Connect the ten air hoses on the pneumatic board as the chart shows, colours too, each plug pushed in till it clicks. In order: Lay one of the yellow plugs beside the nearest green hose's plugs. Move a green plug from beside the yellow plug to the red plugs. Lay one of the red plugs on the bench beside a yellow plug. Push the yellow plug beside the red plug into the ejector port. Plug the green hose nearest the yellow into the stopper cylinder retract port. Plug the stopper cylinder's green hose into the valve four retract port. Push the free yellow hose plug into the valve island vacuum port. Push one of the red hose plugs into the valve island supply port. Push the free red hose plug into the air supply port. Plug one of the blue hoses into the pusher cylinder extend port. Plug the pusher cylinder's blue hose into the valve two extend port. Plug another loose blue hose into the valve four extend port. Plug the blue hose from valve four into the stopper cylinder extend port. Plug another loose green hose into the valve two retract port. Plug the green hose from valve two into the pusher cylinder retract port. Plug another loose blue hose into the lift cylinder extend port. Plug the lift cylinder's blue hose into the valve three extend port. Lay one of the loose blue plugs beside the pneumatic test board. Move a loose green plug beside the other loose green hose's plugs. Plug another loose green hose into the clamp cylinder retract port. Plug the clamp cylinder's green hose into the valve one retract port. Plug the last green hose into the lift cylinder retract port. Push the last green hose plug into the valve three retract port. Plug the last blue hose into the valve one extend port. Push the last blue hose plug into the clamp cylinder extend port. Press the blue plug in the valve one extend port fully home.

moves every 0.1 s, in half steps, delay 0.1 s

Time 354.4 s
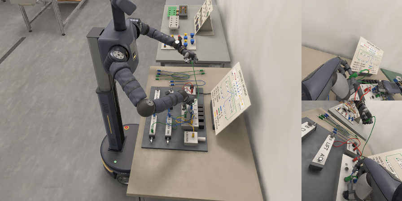C541 R541792570508600504542493590024t516519607i516574608m507543574r490540568l478540559e479719490 L557759647492534406400499508002t520466607i519443608m506455563r490457556l478458551e470730736

R500480500t499488515i499510516r500500499l501499501
R500476500t500490514i500507512r500500498
R500470500t499494508i500503505
R500466500
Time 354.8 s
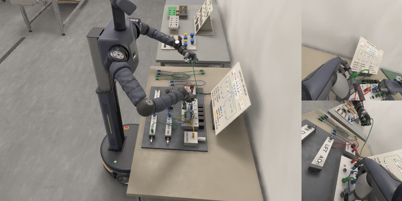C541 R541787570508600504542493590043t516507620i515587623m507543574r490540568l479539560e479717489 L557759647492534406400499508002t520466607i519443608m506455563r490457556l478458551e470730736

R500462500i500502501
R500458500t500499500
R500454500e502474493
R500452500
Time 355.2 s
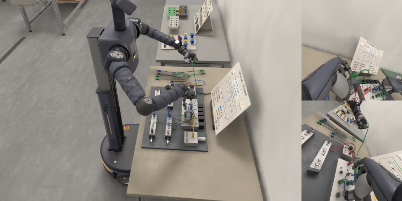C541 R541779570508600504542493590046t515505623i515590624m507543574r490540567l479539560e478714487 L557759647492534406400499508002t520466607i519443608m506455563r490457556l478458551e470730736

R503454510501502502500 Lt500492496i501508496
R507462532505508504500
R511466547508512507500
R513466550508514507500
